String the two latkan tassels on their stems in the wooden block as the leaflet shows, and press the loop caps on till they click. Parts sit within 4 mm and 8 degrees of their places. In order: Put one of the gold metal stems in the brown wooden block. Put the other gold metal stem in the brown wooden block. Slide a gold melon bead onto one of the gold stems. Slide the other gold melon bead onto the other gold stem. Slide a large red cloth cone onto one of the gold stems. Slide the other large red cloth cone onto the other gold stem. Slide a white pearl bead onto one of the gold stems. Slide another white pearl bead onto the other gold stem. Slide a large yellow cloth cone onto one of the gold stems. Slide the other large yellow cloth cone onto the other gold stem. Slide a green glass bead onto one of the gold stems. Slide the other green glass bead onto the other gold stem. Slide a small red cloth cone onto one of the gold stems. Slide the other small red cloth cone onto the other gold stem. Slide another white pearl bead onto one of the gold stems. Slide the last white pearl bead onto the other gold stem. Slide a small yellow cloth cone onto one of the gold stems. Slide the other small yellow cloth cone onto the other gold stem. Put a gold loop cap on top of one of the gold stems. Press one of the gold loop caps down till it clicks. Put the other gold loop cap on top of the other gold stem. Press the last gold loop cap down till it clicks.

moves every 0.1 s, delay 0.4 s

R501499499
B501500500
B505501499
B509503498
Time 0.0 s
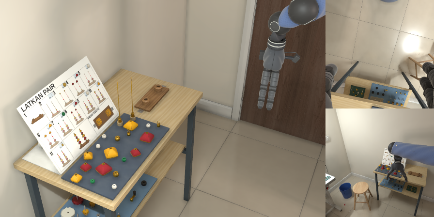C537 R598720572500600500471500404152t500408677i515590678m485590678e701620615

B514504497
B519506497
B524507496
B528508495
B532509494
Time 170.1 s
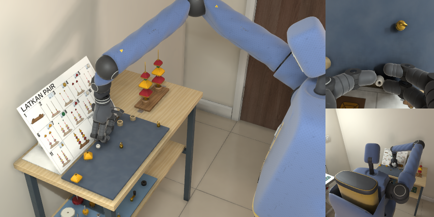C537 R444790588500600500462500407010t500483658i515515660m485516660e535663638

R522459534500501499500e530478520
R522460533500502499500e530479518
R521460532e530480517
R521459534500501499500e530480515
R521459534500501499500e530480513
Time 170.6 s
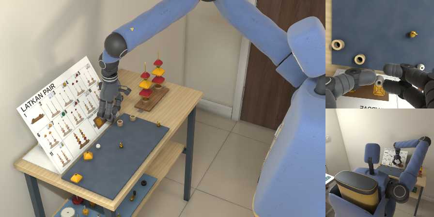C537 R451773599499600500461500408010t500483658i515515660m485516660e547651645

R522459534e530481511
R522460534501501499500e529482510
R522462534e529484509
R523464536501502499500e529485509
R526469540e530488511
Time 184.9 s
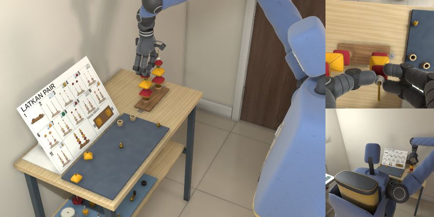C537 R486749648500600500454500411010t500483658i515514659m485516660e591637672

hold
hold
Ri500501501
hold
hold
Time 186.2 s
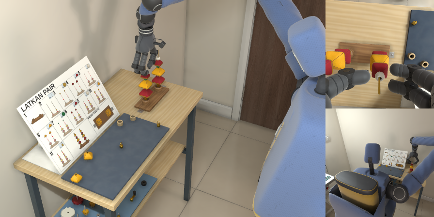C537 R485746648500600500454500411032t500472659i515526660m485526660e591637672

R488510456499500499500e473503488
R474515453e460505482
R471515454e459507481
R472513456e460508481
R473514456e460510480
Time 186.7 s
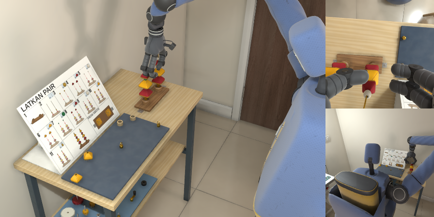C537 R495742636499600501454500411035t500470658i515528660m485528660e597633672

R472514456e461510478
R472515456e462511476
R471514455
R472514455
R473514457e464513473
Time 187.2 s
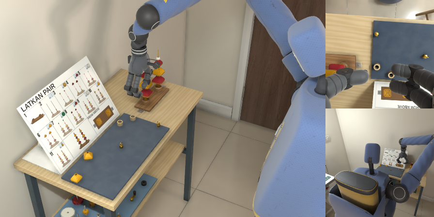C537 R479752611501600500454501411035t500470658i515528660m485528660e576635660

R472514456e465513469
R472514456e466514468
R472514456e467516467
R472514457e467516466
R472515457e469517464
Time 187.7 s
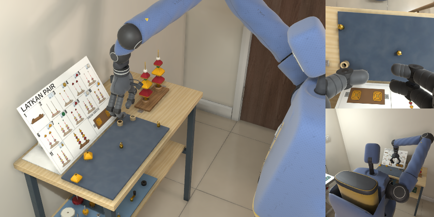C537 R463760588501600500454501411035t500470658i515528660m485528660e555640645

R472515456
R472515455
R472514456
R472515456e474520456
R472515456e476519453
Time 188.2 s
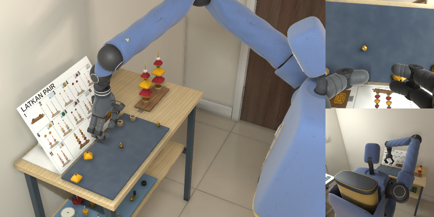C537 R447768565501600500454501411035t500470658i515528660m485528660e537647626

R472514457
R476512462
R480511468
R486507478
R492503487
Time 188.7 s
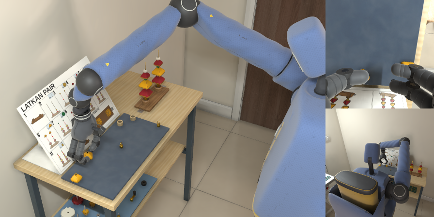C537 R432777542501600500454501411035t500470658i515528660m485528660e523657603

R497500494
hold
R501499500
hold
hold
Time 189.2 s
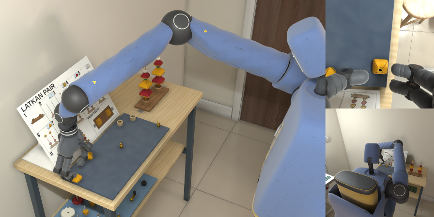C537 R423781529500600500454500411035t500470658i515528660m485528660e516665586

hold
hold
R501499501
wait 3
R502503499
R502509499500501500500
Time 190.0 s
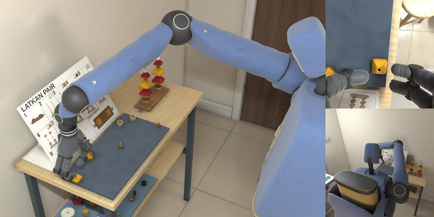C537 R423782530500600500454500411035t500470658i515528660m485528660e516665586

R501517499
R500520499e495513498
R501517499
R501510500
R501504500
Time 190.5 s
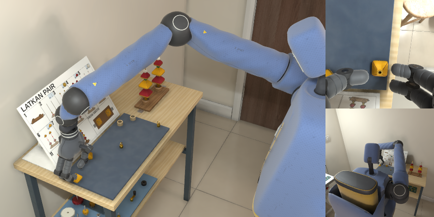C537 R423784530500600500454500411035t500470658i515528660m485528660e515667587

hold
hold
Rt500506501i500495500m500495500
hold
Rt500506500i500495500m500495500
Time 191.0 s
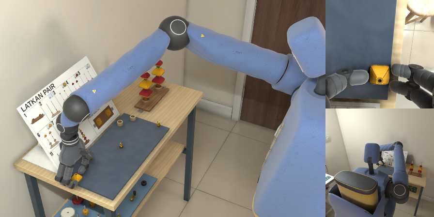C537 R423791529500600500454500411035t500470658i515528660m485528660e514671587

Ri500495500m500495500
Rt500499499i500499499m500499499
Rt500501498i500497498m500497498
Rt500502497
Rt500503498
Rt500504498i500497499m500497499
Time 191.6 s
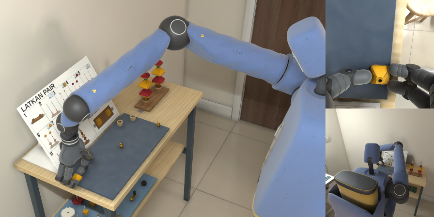C537 R423791529500600500454500411026t500475660i515523661m485523661e514671587

Rt500504499
hold
hold
R501495500
R502489500
R503481503
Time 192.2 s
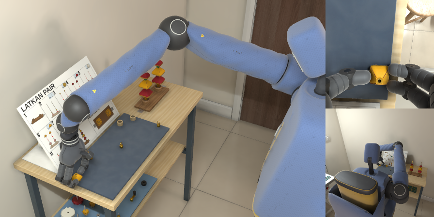C537 R423791529500600500454500411026t500474658i515523660m485523660e514671587

R505476509
R511474523
R518476536e514480534
R521477543e517479540
R522478545e519481541
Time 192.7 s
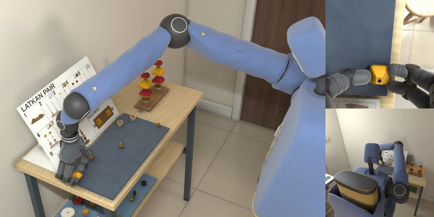C537 R423787530500600500454500411026t500474659i515523660m485523660e515668587

R521478545e520483540
R521479545e521484538
R521478545e522483536
R522479545e523484534
R521479544e524485533
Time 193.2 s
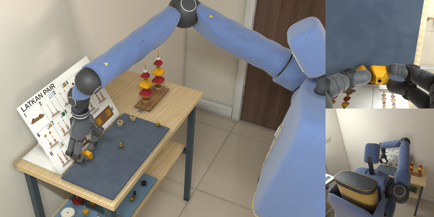C537 R432775548499600500454500411026t500474659i515523660m485523660e524657606

R521479544e525487531
R521477545e526486530
R522479544e526487528
R521478544e527487527
R521479544e528489525
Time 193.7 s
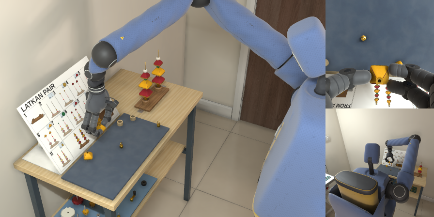C537 R444765572499600500454499411026t500474659i515523660m485523660e537647626

R521478544e528489524
R522478544e528490523
R521478544e529490521
R521479544e528491519
R521478543e528491518
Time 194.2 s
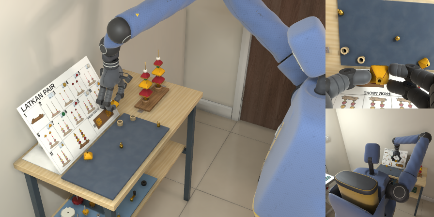C537 R454755594499600499454499411026t500474659i515523660m485523660e554639643

R521478544e528491517
R521479544501499499500e527492515
R521479544e527493513
R521480544e527494513
R522482545e526495513
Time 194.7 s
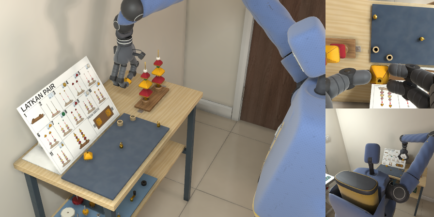C537 R467742621500600499453499411026t500474659i515523660m485523660e572633655

R523487546e525497513
R522491546e524500514
R522497547e521504515
R522502546e520506516
R520505542e518507515
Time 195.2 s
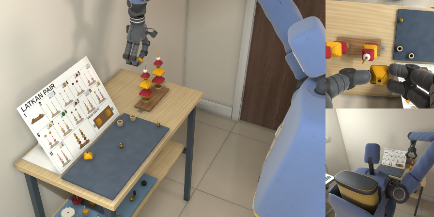C537 R478732645500600499454499411026t500474659i515523660m485523660e588628663

R517505534e513507512
R512504523e508506508
R507502513e504504505
R503500505e501502502
hold
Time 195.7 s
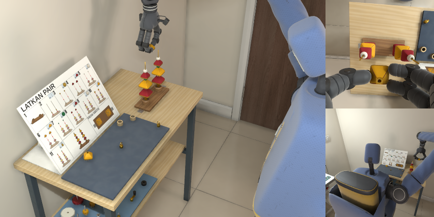C537 R490732670500600499454499411026t500474659i515523660m485523660e601630671

hold
hold
hold
hold
R500498497
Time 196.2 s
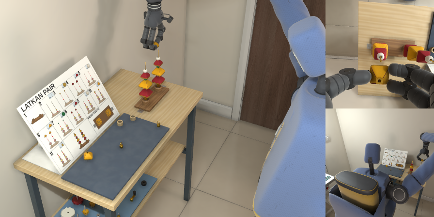C537 R493733678500600500454500411026t500474659i515523660m485523660e604631673

hold
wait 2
R504499497
R509499494500500501500
R511501493
R511502494
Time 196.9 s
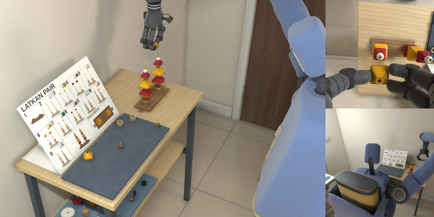C537 R493733677501600500454500411026t500474659i515523660m485523660e604631672

R506504495
R502504497
R500505498
R501506499
R501512499
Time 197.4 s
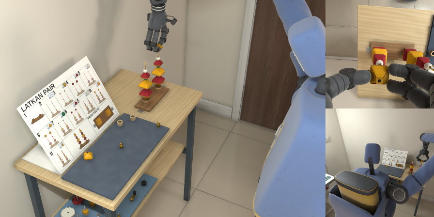C537 R498735675499600500454500411026t500474659i515523660m485523660e608631675

R501517499
R500515498e495508504
R500510498t500503499i500497499m500497499
R500503498t500501500i500499500m500499500
R501500499t500499500i500501500m500501500
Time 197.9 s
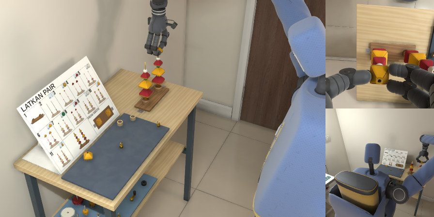C537 R498740675500600500454500411026t500474659i515523660m485523660e608634677

Rt500498500i500503500m500503500
Rt500496500i500504500m500504500
Ri500505500m500505500
Ri500503500m500503500
hold
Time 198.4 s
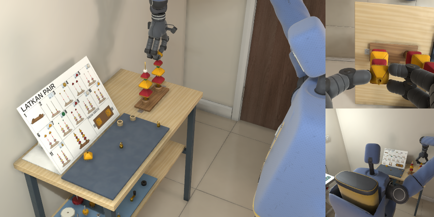C537 R498744675500600500454500411027t500474659i515523660m485523660e607636678

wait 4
R501493499
R501485499
R500473499
R499463497e499484487
R495457489500498500500
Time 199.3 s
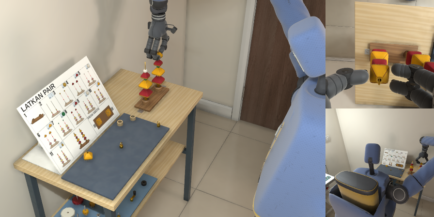C537 R498744675500600500454500411035t500470659i515528660m485528660e607636678

R490457479500497500500
R481474466500495499500
R475493456501494499500e471493481
R473507451500494499500e468499483
R474511452500494500500e469503487
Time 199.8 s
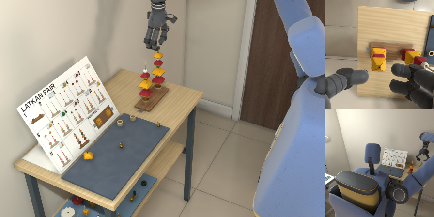C537 R497730674499600500455499411035t500470659i515528660m485528660e608629673

R475517453500493501500e469507489
R476520454500493501500e469509490
R476523455499493500500e467512490
R476524456499494501500e467512489
R476525456499494501500
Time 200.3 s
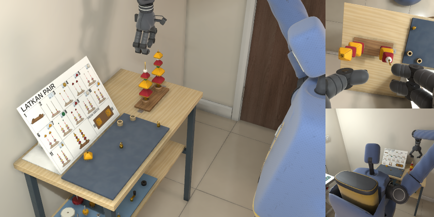C537 R484726652501600500464501407035t500470659i515528660m485528660e594625663

R476524456500493501500
R476524456500493501500
R476525455499494501500e465515482
R477524456499494501500
R477524456500493501500
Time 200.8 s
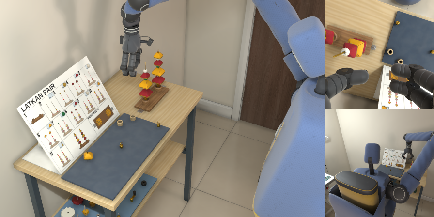C537 R471739629501600500476500403035t500470659i515528660m485528660e577629655

R476524456500493501500
R476524456500494501500e466517475
R477524456499494501500e467517473
R477524456499493501500
R477525456500493501500
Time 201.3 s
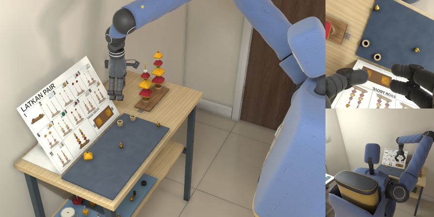C537 R459751608500600500487500401035t500470659i515528660m485528660e558636644

R476525455500494501500
R475524455500494501500e469521465
R476523458500494501500e472520464
R479521461500494501500e475520466
R483519467500495501500
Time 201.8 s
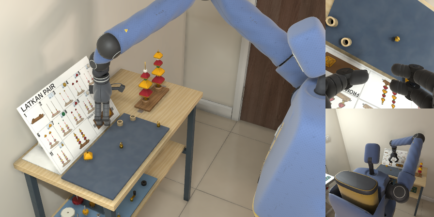C537 R444766584500600500500500400035t500470659i515528660m485528660e541644629

R488513476500496501500
R493507485
R497502493
hold
hold
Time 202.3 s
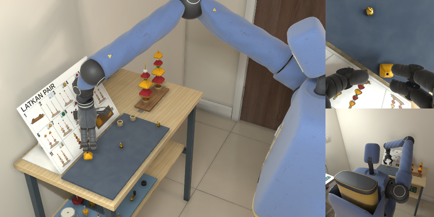C537 R432779563501600500511500401035t500470659i515528660m485528660e527654611

R500499499
R500500499
R500504499500499500500
R500509500
R501517500
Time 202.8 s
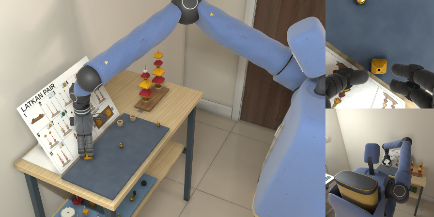C537 R430781559500600500513500401035t500470659i515528660m485528660e524656608

R501521500
R501518500
R500510499
R501504499
R501501499
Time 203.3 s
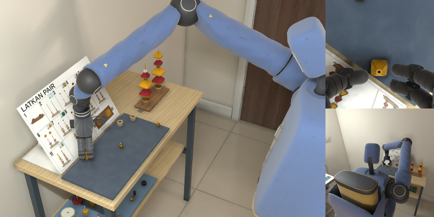C537 R430785559500600500514500401035t500470659i515528660m485528660e523659608

hold
Rt500506500i500495500m500495500
Rt500507500
Ri500495500m500495500
Ri500495500m500495500
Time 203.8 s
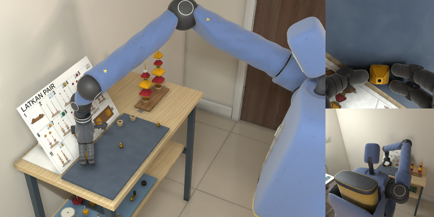C537 R430791559500600500514500401035t500470659i515528660m485528660e522663609

Rt500499499i500499499m500499499
Rt500501498i500497498m500497498
hold
Rt500503498m500497499
Rt500504498i500497499
hold
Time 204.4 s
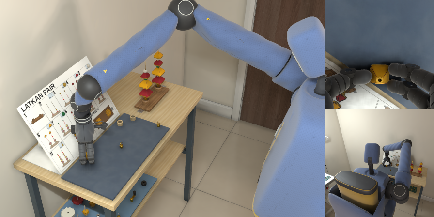C537 R430791559500600500514500401026t500475659i515523661m485524661e522663609

hold
hold
hold
R501499500
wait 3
R501495499
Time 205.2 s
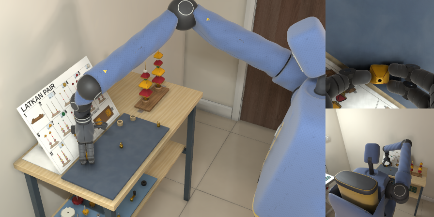C537 R430791559500600500514500401026t500474658i515523660m485523660e522663609

R501490499e501495496
R502481502500501500500
R505474508500502500500
R512470521500504500500
R518471532500506500500
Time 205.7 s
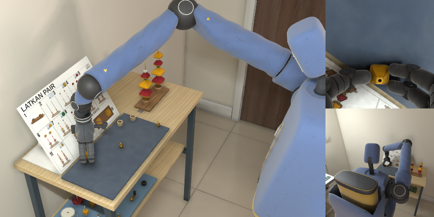C537 R430790559500600500514500401026t500474658i515523660m485523660e522663609

R521471538500507500500e523481532
R522472540500508499500e524481530
R522472541500508499500e525483530
R522472541500508499500e525485530
R523472541500508499500e527485529
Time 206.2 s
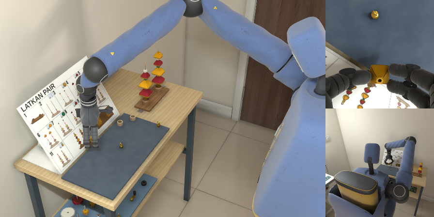C537 R435777570499600500506500400026t500474658i515523660m485523660e529654617

R523472540500508499500
R522472541501508499500
R522471541501508499500
R522471540501508499500e528487522
R522472540500508499500e529487520
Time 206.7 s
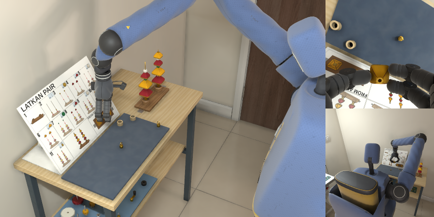C537 R448763592499600499492499400026t500474658i515523660m485523660e545643634

R522472540500508499500e529488519
R523472542501508499500e529490519
R523473541501508499500e528490517
R523473540501508499500e528491515
R523477541500509499500e527493515
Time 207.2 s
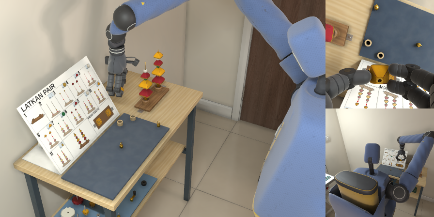C537 R460748614499600499477499403026t500474658i515523660m485523660e562635648

R523481543500509499500
R521488540501507500500
R518494533501506500500
R514498524501504499500
R509499514501503499500
